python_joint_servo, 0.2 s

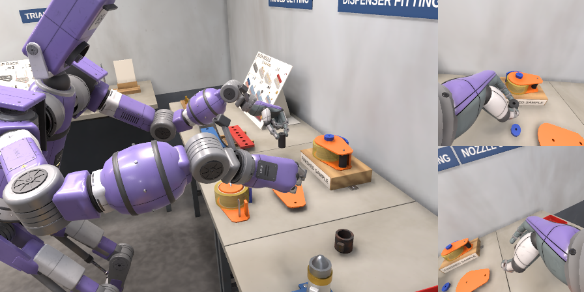R joints 106 58 -66 76 93 -40 48, 698 -281 1009, 26 72 -64, 94 -34 0, 27, tips 15 17 124, 16 76 126, 6 43 74, -10 40 66. L joints 80 12 -14 75 24 -67 53, 744 128 931, 30 -60 -74, -90 -44 0, 9, tips 15 -29 124, 16 -62 126, 6 -44 64, -10 -42 56. Torso joints 360. Camera 606 -928 1390, -6 91 -42, 100 3 -8
right.servo_j([1.853, 1.012, -1.155, 1.324, 1.624, -0.705, 0.833])
right.gripper.move(0.027)
right.move_thumb(0.015, 0.017, 0.124)
right.move_index(0.016, 0.076, 0.126)
right.move_middle(0.006, 0.043, 0.074)
right.move_ring(-0.010, 0.040, 0.066)
left.servo_j([1.404, 0.206, -0.241, 1.304, 0.426, -1.172, 0.917])
left.gripper.move(0.009)
left.move_thumb(0.015, -0.029, 0.124)
left.move_index(0.016, -0.062, 0.126)
left.move_middle(0.006, -0.044, 0.064)
left.move_ring(-0.010, -0.042, 0.056)
torso.move(0.360)

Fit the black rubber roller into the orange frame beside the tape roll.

right.servo_j([1.852, 1.013, -1.156, 1.325, 1.624, -0.704, 0.834])
right.move_thumb(0.015, 0.018, 0.125)
right.move_index(0.015, 0.076, 0.126)
right.move_ring(-0.010, 0.040, 0.067)
left.servo_j([1.400, 0.228, -0.308, 1.339, 0.586, -1.179, 0.826])
left.gripper.move(0.000)
left.move_thumb(0.016, -0.041, 0.121)
left.move_index(0.018, -0.050, 0.122)
left.move_middle(0.006, -0.045, 0.062)
